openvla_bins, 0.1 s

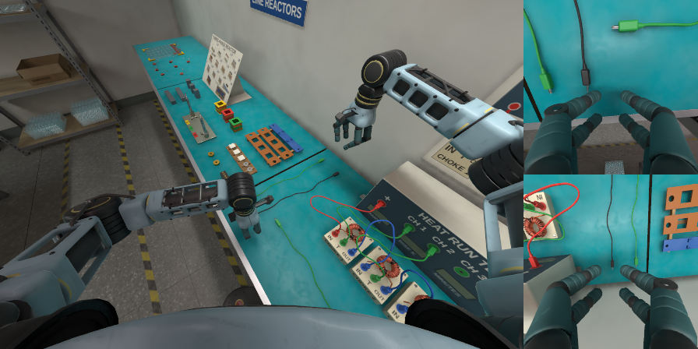R 283 -113 581, 1 60 80, -45 -72 54, 24, tips 19 -20 131, 19 20 131, -19 20 131, -19 -20 131. L -47 172 591, 0 61 80, 44 71 -54, 24, tips 19 20 131, 19 -20 131, -19 -20 131, -19 20 131. Base. Head 0 53. Camera 630, 0 -60 -80

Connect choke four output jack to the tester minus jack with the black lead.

128 128 128 128 128 128 56 128 128 128 128 128 128 128 128 128 128 128 128 128 128 128 128 128 128 55 128 128 128 128 128 128 128 128 128 128 128 128 129 129 130 128 128
